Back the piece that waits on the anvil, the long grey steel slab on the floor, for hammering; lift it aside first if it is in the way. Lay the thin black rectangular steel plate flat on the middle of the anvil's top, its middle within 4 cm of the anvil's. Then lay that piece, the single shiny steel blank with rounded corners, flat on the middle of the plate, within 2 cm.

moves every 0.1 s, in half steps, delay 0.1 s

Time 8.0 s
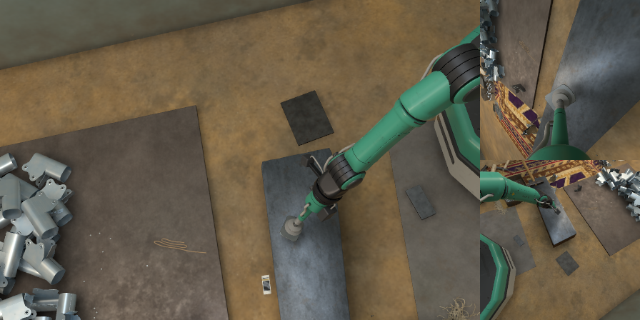C565 R483869366452585480573552544000e572759402

R525508564512508468500
R526520559514508465500
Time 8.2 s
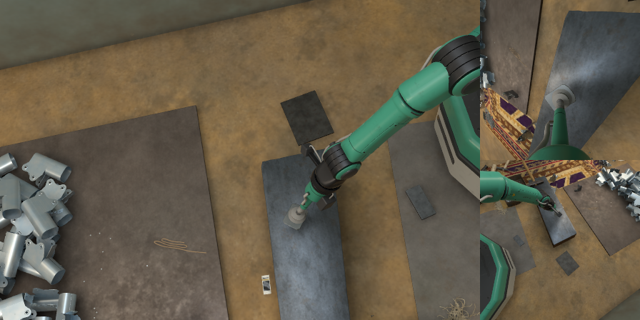C565 R486869373462591485580541544000e571759404

R525528558514508467500
R519534541510506477500
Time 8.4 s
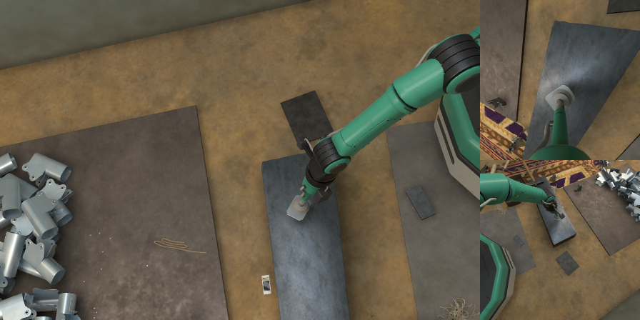C565 R489872379474596491586528543000e568762405

R511534526506504484500
R505524511
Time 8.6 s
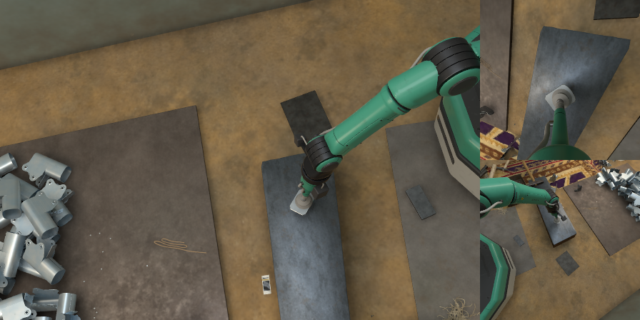C565 R490875382480598493588521543000e567766406

hold
hold
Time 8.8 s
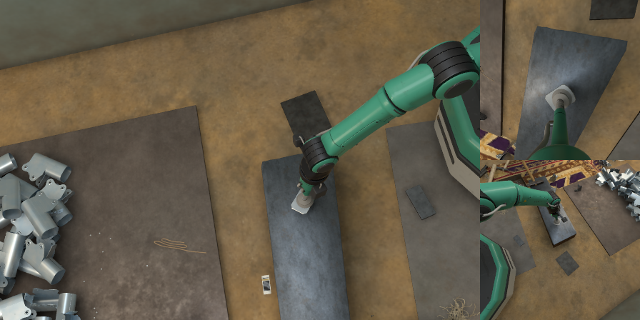C565 R490876382481598494588519543000e566767406

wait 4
R498502499
hold
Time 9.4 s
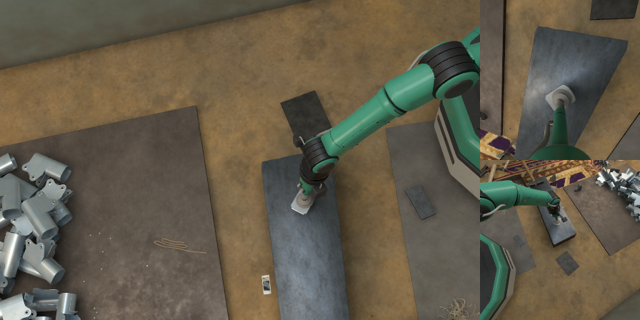C565 R490876382481598494588520543000e566767406

hold
hold
